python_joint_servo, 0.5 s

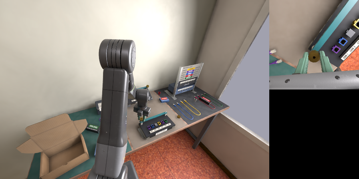R joints 34 38 100 0 42 -164, 378 -296 94, 0 0 -100, -77 -64 0, 27. Torso joints 524. Base. Camera -88 -37 731, 75 -33 -57, -40 -92 0
arm.servo_j([0.599, 0.668, 1.748, 0.004, 0.725, -2.868])
arm.gripper.move(0.027)
torso.move(0.524)
base.move(0.000, 0.000, 0.000)

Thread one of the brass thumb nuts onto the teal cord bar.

arm.servo_j([0.599, 0.682, 1.751, 0.004, 0.706, -2.867])
arm.gripper.move(0.000)
